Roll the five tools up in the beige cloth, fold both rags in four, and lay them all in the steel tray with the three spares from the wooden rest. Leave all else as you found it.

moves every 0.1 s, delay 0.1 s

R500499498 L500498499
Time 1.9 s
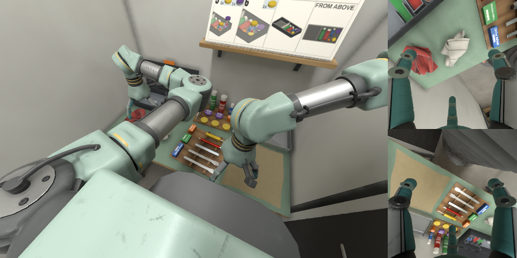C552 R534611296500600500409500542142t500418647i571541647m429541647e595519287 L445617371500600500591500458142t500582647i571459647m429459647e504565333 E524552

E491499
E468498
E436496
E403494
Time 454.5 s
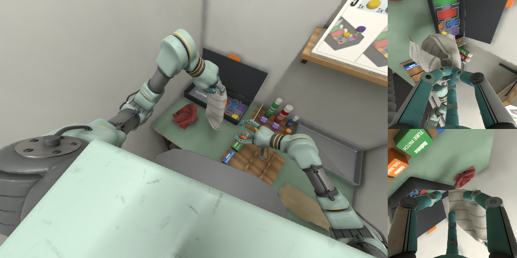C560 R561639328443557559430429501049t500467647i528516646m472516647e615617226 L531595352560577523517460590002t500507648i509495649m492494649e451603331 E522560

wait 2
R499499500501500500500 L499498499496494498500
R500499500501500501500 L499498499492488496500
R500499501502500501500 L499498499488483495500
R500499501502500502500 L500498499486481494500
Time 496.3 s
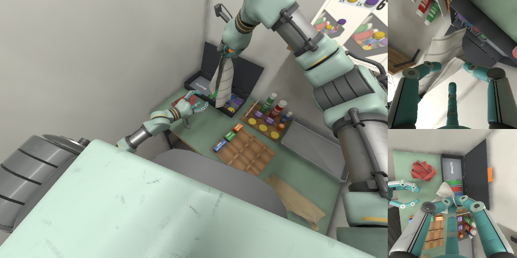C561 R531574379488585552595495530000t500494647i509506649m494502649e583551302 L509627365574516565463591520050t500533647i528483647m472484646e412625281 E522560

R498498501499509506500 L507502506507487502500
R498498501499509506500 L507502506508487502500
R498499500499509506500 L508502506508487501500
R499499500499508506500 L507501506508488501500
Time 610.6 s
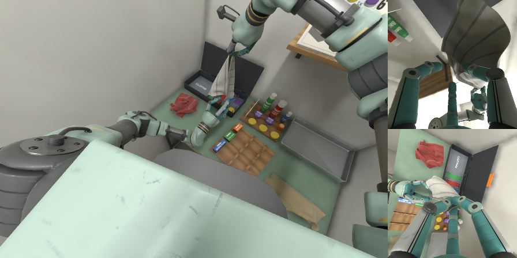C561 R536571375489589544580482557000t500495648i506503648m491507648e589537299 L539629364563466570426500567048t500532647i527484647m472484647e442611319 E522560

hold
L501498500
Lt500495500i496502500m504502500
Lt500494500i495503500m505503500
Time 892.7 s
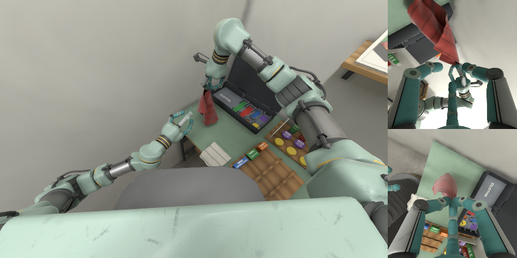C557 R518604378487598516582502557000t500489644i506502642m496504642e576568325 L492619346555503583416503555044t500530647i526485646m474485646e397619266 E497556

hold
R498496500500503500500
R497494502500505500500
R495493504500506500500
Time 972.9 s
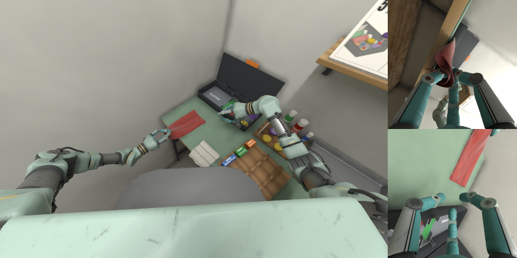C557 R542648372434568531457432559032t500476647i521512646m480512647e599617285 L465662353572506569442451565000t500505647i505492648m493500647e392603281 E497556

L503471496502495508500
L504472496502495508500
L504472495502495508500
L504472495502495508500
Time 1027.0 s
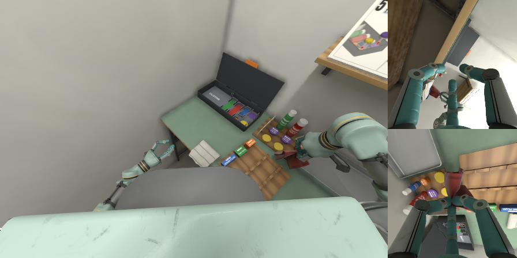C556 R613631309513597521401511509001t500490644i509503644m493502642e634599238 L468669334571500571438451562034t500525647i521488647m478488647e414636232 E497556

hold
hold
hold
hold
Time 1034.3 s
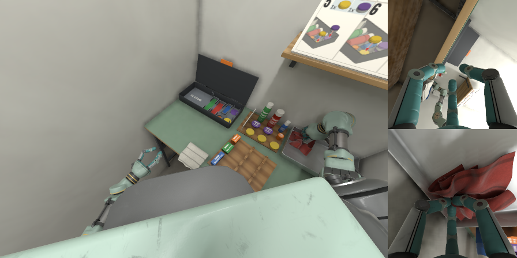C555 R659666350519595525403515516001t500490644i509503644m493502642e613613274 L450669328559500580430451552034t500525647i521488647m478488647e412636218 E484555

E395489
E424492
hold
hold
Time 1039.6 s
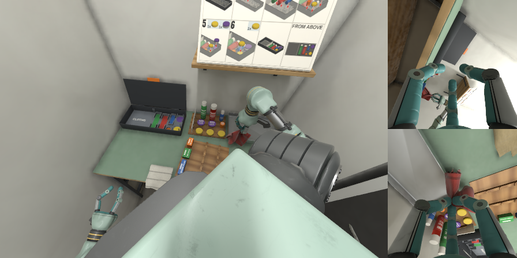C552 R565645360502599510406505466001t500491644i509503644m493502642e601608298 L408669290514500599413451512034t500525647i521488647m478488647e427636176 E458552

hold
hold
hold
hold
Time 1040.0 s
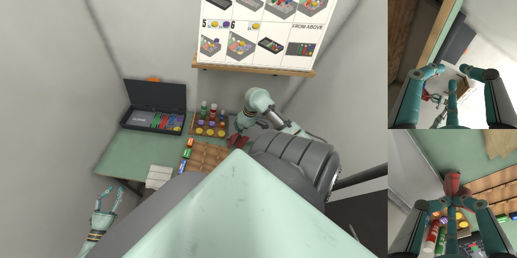C552 R564647358501600503406502466001t500491644i509503644m493502642e602605299 L408669290514500599413451512034t500525647i521488647m478488647e427636176 E458552

hold
hold
hold
hold
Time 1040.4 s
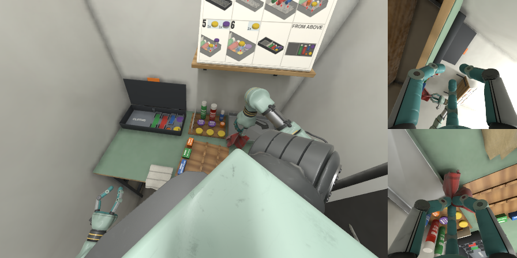C552 R564647358501600503406502466001t500491644i509503644m493502642e602605299 L408669290514500599413451512034t500525647i521488647m478488647e427636176 E458552

hold
hold
hold
hold
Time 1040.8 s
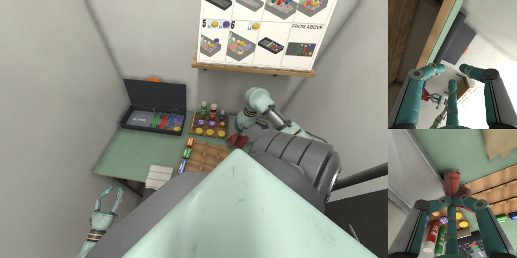C552 R564647358501600503406502466001t500491644i509503644m493502642e602605299 L408669290514500599413451512034t500525647i521488647m478488647e427636176 E458552

R505501499498500500500e498501501
R510503499495500501500e499499502
R513505501492500501500e500497505
R513506502492500502500
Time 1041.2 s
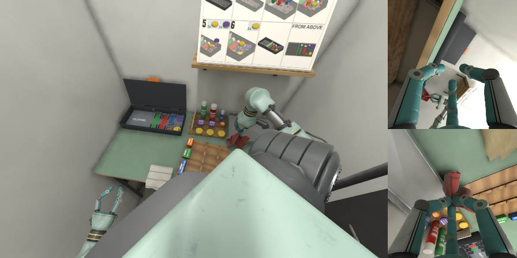C552 R565647358501600501406501466001t500491644i509503644m493502642e602606300 L408669290514500599413451512034t500525647i521488647m478488647e427635176 E458552

R513506505493500501500
R512507507495500501500
R511507511496500500500
R510508513497500500500
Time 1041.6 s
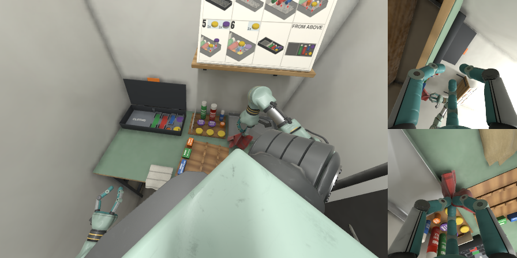C552 R569650359499600493406496466001t500491644i509503643m494502642e601605302 L408669290514500599413451512034t500525647i521488647m478488647e427636176 E458552

R509508516497500500500
R507508516
R506507516498500500500
R504505515
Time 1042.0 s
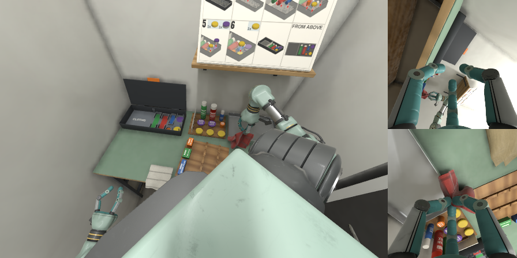C552 R573653364498599489406495466001t500491644i509503643m494502642e599605306 L408669290514500599413451512034t500525647i521488647m478488647e427636176 E458552

R503505514e492499512
R503504514e494498511
R503504514e493499511
R503504514
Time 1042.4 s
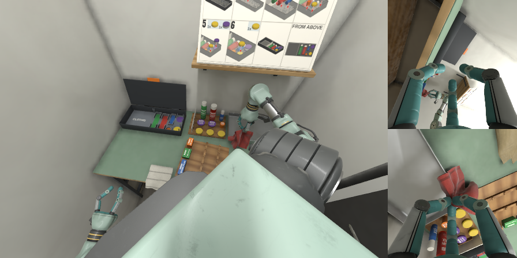C552 R574656369498599487406494466001t500491644i509503643m494502642e596605310 L408669290514500599413451512034t500525647i521488647m478488647e427635176 E458552

R503504514
R502504513
R502505513501500500500
R502505513
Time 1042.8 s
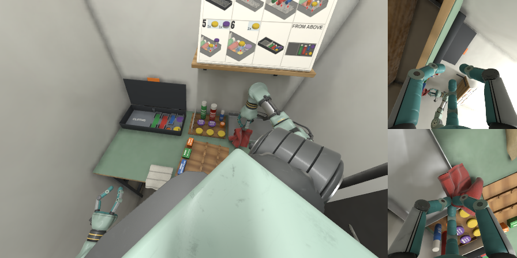C552 R575657374498599488406494466001t500491644i509503643m494502642e593605313 L408669290514500599413451512034t500525647i521488647m478488647e427635176 E458552

R503505513
R503506513
R503506513501500500500
R502507513
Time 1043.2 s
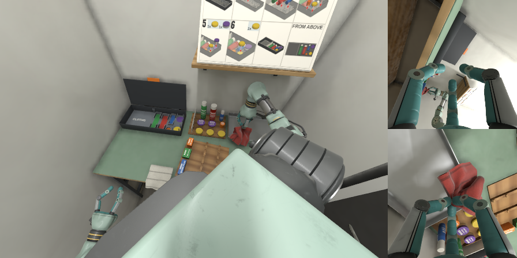C552 R576660379498599488406494466001t500491644i509503643m494502642e588607317 L408669290514500599413451512034t500525647i521488647m478488647e427636176 E458552

R503507513
R503507513
R503507512
R502507512501500499500
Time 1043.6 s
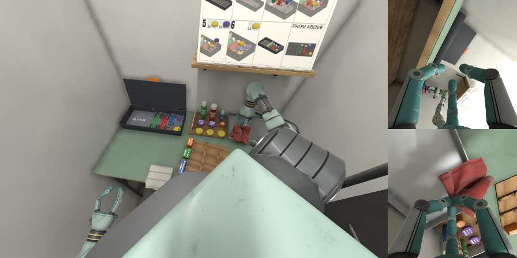C552 R577663386498599488407494465001t500491644i509503643m494502642e586608322 L410669289512500599413451510034t500525647i521488647m478488647e431636175 E458552

R502507511502500500500
R502507511
R502507510
R502507510
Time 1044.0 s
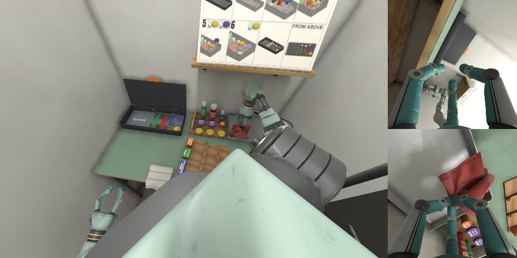C552 R578666390498599489407495465001t500491644i509503643m494502642e583607325 L410669289512500599413451510034t500525647i521488647m478488647e431636175 E458552

R502507509501500499500
R502506509
R502506508
R502506508501500500500
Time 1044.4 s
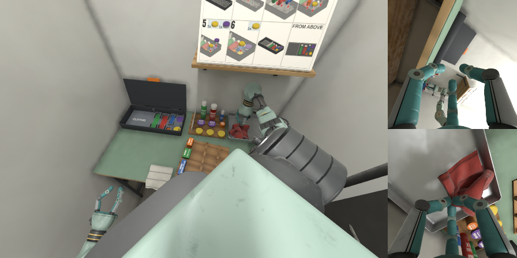C552 R578669393499599490407495464001t500491644i509503643m494502642e579606329 L410669289512500599413451510034t500525647i521488647m478488647e431636175 E458552

R502506507
R502506507
R502506506501500500500
R501506506
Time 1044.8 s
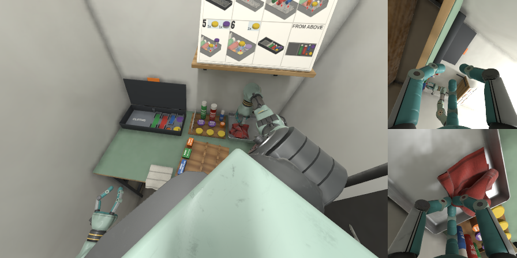C552 R579672396499600491407495464001t500491644i509503643m494502642e577605332 L410669289512500599413451510034t500525647i521488647m478488647e431636175 E458552

R501504503501500499500
R500501501
hold
hold
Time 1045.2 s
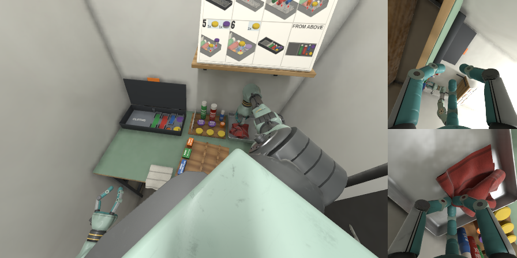C552 R579674398499600491407496464001t500491644i509503643m494502642e575604334 L410669289512500599413451510034t500525647i521488647m478488647e431636175 E458552

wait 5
R499499497
R499501496
R499502495
R499503495
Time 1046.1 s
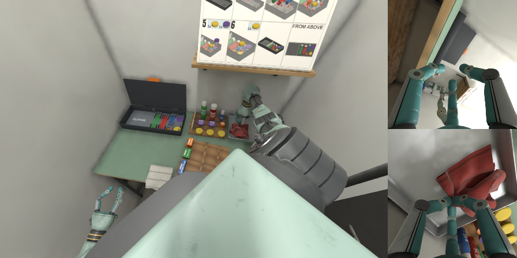C552 R579674398499600491407496464001t500491644i509503643m494502642e575605333 L410669289512500599413451510034t500525647i521488647m478488647e431636175 E458552

R500503495
R500503496
hold
Rt500519488i474487481m522489484
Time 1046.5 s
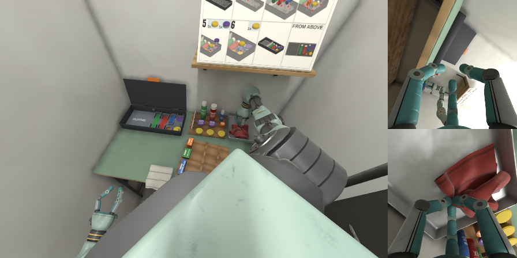C552 R579676397499600491407496464001t500491644i509503643m494502642e575605332 L410669289512500599413451510034t500525647i521488647m478488647e431636175 E458552

R500498499t500517490i477489484m519491487
R500497500t500515491i479490485m517491488
R500496500t500511494i484493490m512495493
R500496500t500499499i497501498m500502500
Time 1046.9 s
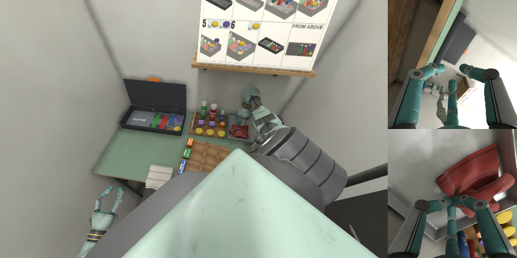C552 R579676397499600491407496464001t500490644i509503644m493502642e575605332 L410669289512500599413451510034t500525647i521488647m478488647e431636175 E458552

R500496500t500492502i506506502m491507504
R500496501t500490503i507507503m490508505
Rt500488503i510508503m487509504
R500496501t500494501i507504502m493504502
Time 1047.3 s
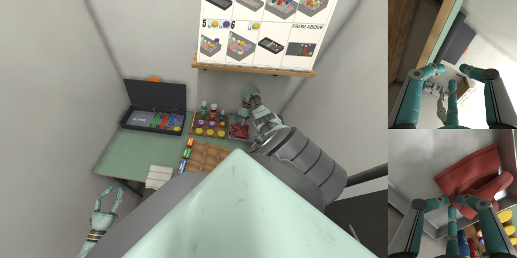C552 R579675398499600491407496464021t500481647i516509646m484510646e575605333 L410669289512500599413451510034t500525647i521488647m478488647e431636175 E458552

Rt500495500i506503500m495503500
R500496500i503501500
Rt500495500i504502500m496502500
R500495500
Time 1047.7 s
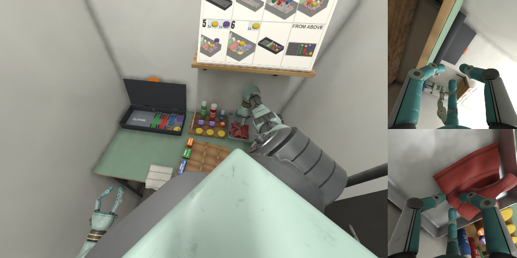C552 R579675398499600491407496464031t500476647i521512647m480512647e575604334 L410669289512500599413451510034t500525647i521488647m478488647e431636175 E458552

R500490499t500495500i505503500m495503500
R500484499t500496500
R500480498
R499478497t500497500i503502500m497501500
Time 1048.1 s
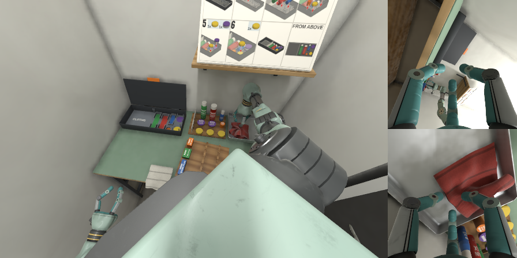C552 R579671398499600491407496464043t500470647i526515647m475515647e576604333 L410669289512500599413451510034t500525647i521488647m478488647e431636175 E458552

R497478494503500500500t500497500i503502500m497502500e508506490
R495478491505500500500
R493478488507500500500
R493477487508500499500
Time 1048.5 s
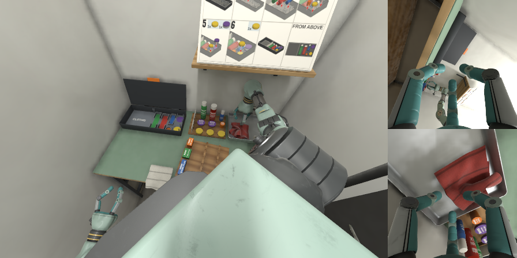C552 R578665397499600495407498464049t500468647i528516647m472516647e578605330 L410669289512500599413451510034t500525647i521488647m478488647e431636175 E458552

R492477486508500499500
R492477485508500499500
R492478485508500499500
R492479486508500499500
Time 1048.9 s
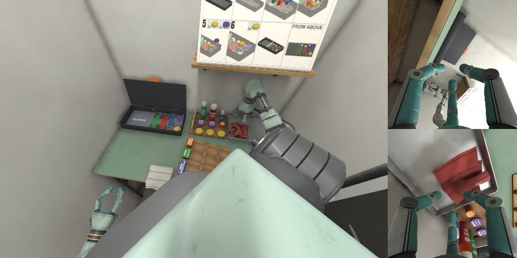C552 R576658391501600504406502466049t500467647i529517647m472517647e583608321 L408669290514500599413451512034t500525647i521488647m478488647e427636176 E458552

R494484490
hold
R499496497501500500500
hold
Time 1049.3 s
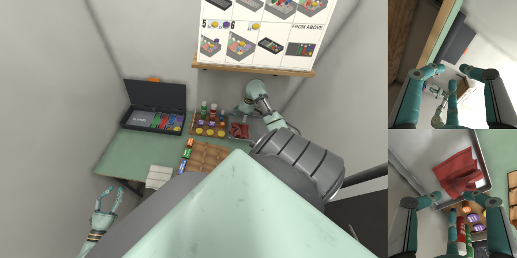C552 R574654389502599510406505466049t500467647i529517647m472517647e587609316 L408669290514500599413451512034t500525647i521488647m478488647e427636176 E458552

hold
hold
R502501495500506501500t500509500i492495500m507495500
R504504492500513501500t500513500i489494500m510494500e498506494
R506506489500519502500t500513500i489493500m511494500e498508492
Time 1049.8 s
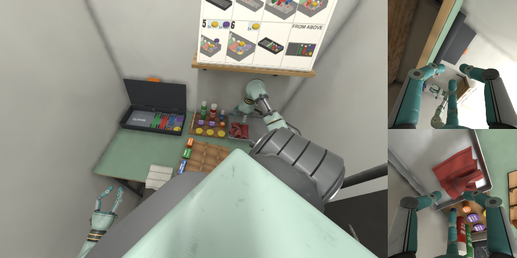C552 R574654391502599510406505466047t500469647i528516647m472516647e588610317 L410669289512500599413451510034t500525647i521488647m478488647e431636175 E458552

R507507488500521502500t500513500i488493500m511494500
R507507488500521502500t500506500i495497500m507496500
R507507488499521501500t500505500i494497500m505497500
R506507488499521502500t500503498i496498498m503498498
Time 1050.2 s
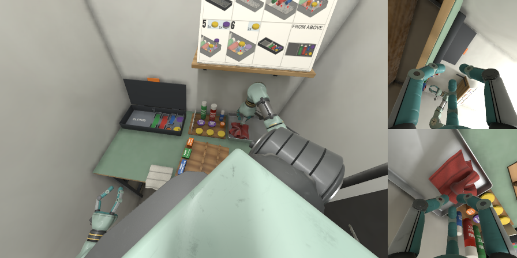C552 R577657385502599510400503492016t500485647i515508647m485509647e587612311 L408669290514500599413451512034t500525647i521488647m478488647e428636176 E458552

R506508487499521502500t500508496i490494495m509495495
R506507488500522502500t500501500i499499500m502499500e498508490
R507507488500522502500i501500501e498509490
R507507488500522501500e498508490
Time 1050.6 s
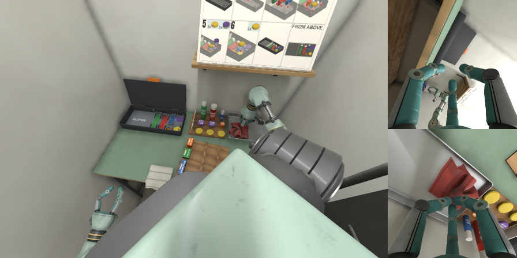C552 R578659382502600508401501513003t500490645i508505644m491505644e588614309 L408669290514500599413451512034t500525647i521488647m478488647e427636176 E458552

R507508488500521501500m499500501e499507490
R507507488500521502500e498507490
R506507488500521502500
R506507488499521502500
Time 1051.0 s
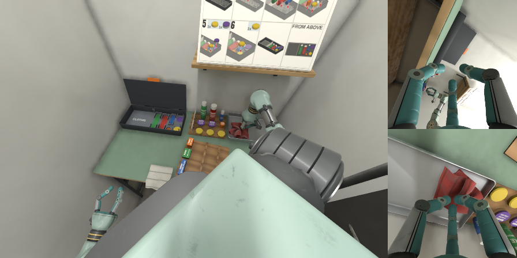C552 R581663378502600508408499540009t500487647i511506646m489506647e587617304 L408669290514500599413451512034t500525647i521488647m478488647e427635176 E458552

R506507488499520502500
R505505491500514501500
R503502494500508501500
hold
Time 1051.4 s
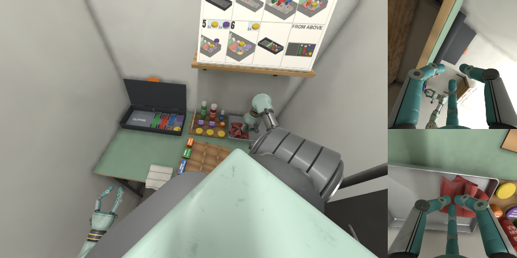C552 R582665375501600507417497556009t500487647i511506646m489506647e587618302 L408669290514500599413451512034t500525647i521488647m478488647e427636176 E458552

R500498499500501500500
hold
hold
R499502500499494500500t500492500i507504500m493504500
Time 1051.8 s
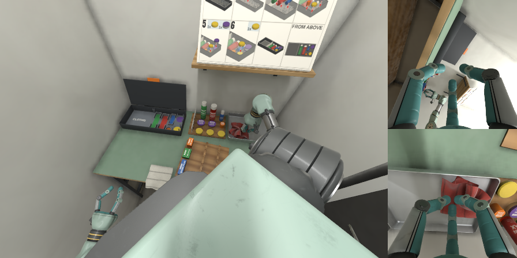C552 R583665375501600507419497559009t500487647i511506646m489506647e587618301 L408669290514500599413451512034t500525647i521488647m478488647e427636176 E458552

R499506501498488500500t500488500i510506500m490506500
R499509502498484500500t500489500
R499511503497482500500i506504500
R499511503497482500500e495500508
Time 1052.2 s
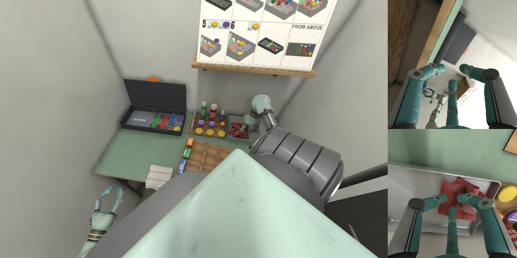C552 R583667375501600505414498550028t500477647i519511646m481511647e587618303 L408669290514500599413451512034t500525647i521488647m478488647e427636176 E458552

R500511503497482500500e494500509
R499511502497482500500
R499510502498482500500
R498510502498487500500
